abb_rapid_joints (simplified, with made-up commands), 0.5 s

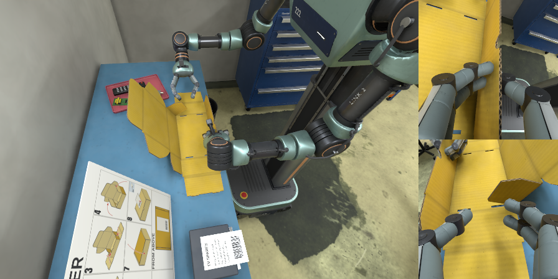R joints 8 15 81 72 -91 2, 461 -145 68, 1 84 -55, 100 -5 -5, 40, tips 0 -29 145, 12 28 147, -12 27 146. L joints -2 0 94 52 -100 14, 372 59 48, -15 -77 -61, -96 -2 27, 0, tips 0 10 146, 12 -1 143, -12 -8 146. Torso joints 783. Base. Camera 516 517 662, -15 -57 -81, -98 18 6
T_ROB_R: MoveAbsJ [7.9,14.9,81.0,71.7,-90.8,1.9], v10, fine, tool0;
T_ROB_R: g_MoveTo 40.0;
T_ROB_R: Set_thumb [0.0,-29.2,145.3];
T_ROB_R: Set_index [11.5,28.4,146.9];
T_ROB_R: Set_middle [-11.5,27.4,146.1];
T_ROB_L: MoveAbsJ [-1.8,0.5,93.8,52.3,-99.8,14.4], v10, fine, tool0;
T_ROB_L: g_MoveTo 0.0;
T_ROB_L: Set_thumb [0.0,10.2,145.9];
T_ROB_L: Set_index [11.5,-1.0,143.3];
T_ROB_L: Set_middle [-11.5,-8.4,146.1];
Set_torso [783.4];
Set_base [0.0,0.0,0.0];

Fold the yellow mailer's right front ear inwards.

T_ROB_R: MoveAbsJ [0.8,18.6,95.2,74.8,-91.2,6.2], v150, fine, tool0;
T_ROB_R: g_MoveTo 40.2;
T_ROB_R: Set_thumb [0.0,-29.4,145.3];
T_ROB_R: Set_index [11.5,27.5,146.7];
T_ROB_R: Set_middle [-11.5,27.5,146.1];
T_ROB_L: MoveAbsJ [-1.7,0.4,92.9,51.9,-99.7,14.5], v10, fine, tool0;
T_ROB_L: Set_thumb [0.0,-13.8,132.8];
T_ROB_L: Set_index [11.5,8.0,139.3];
T_ROB_L: Set_middle [-11.5,12.6,135.1];
Set_base [0.0,-0.1,0.0];
